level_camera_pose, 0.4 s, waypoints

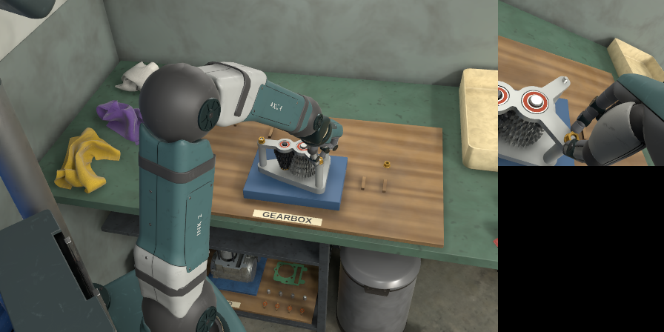R 102 787 887, -11 99 11, 72 0 69, 3, tips 14 34 124, 17 59 124, 7 45 63. Base. Camera 930, -5 67 74, 100 7 0
R526697472489599511572500569003t500500500i500500500m500500500 B500500500

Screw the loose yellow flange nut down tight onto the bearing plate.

R526696472490599511572500569015t501491500i499508501m500498508
